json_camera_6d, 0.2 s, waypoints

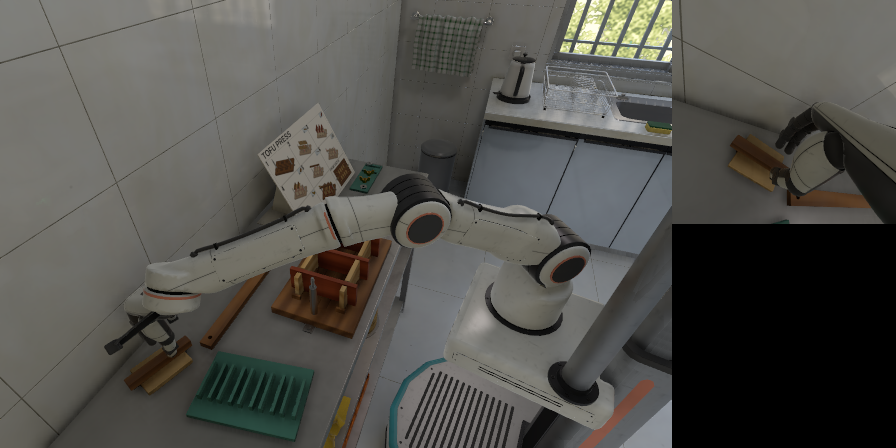R -378 257 842, 0 78 63, -76 -40 50, 36, tips 21 38 177, 34 95 178, 9 95 178, -14 57 94, -30 55 84. Base. Camera 799, 0 -78 -63
{"arm": {"position": [-0.378, 0.257, 0.842], "rotation": [-0.644, 0.483, -0.593, -0.765, -0.403, 0.503], "gripper": 0.036, "thumb": [0.021, 0.038, 0.177], "index": [0.034, 0.095, 0.178], "middle": [0.009, 0.095, 0.178], "ring": [-0.014, 0.057, 0.094], "little": [-0.030, 0.055, 0.084]}, "base": [0.000, 0.000, 0.000]}

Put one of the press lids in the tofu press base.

{"arm": {"position": [-0.372, 0.269, 0.862], "rotation": [-0.644, 0.483, -0.593, -0.765, -0.403, 0.503], "gripper": 0.035, "thumb": [0.021, 0.038, 0.177], "index": [0.034, 0.095, 0.178], "middle": [0.009, 0.095, 0.177], "ring": [-0.014, 0.057, 0.093], "little": [-0.030, 0.056, 0.084]}, "base": [0.000, 0.001, 0.000]}
